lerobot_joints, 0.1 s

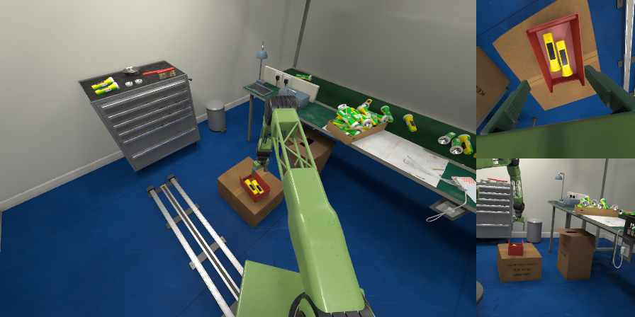R joints -16 76 85 4 16 -33, 906 246 515, 3 3 -100, -70 71 0, 104. Torso joints 675. Base. Camera 18 212 1597, 67 15 -73, 22 -98 0
{"j1.pos": -15.9, "j2.pos": 76.0, "j3.pos": 85.4, "j4.pos": 4.3, "j5.pos": 16.5, "j6.pos": -33.0, "grip.pos": 100, "t1.pos": 675.5, "forward.pos": 0.0, "left.pos": 0.0, "turn_left.pos": 0.0}

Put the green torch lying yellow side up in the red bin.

{"done": true}
